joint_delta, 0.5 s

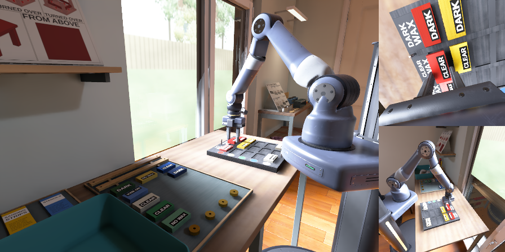R joints 66 53 92 0 35 69, 243 -401 59, 0 0 -100, -71 71 0, 39. Torso joints 577. Base. Camera 603 597 395, -12 -96 -24, -99 13 -1

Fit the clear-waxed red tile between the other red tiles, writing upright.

R502510497498491500491 B500500500
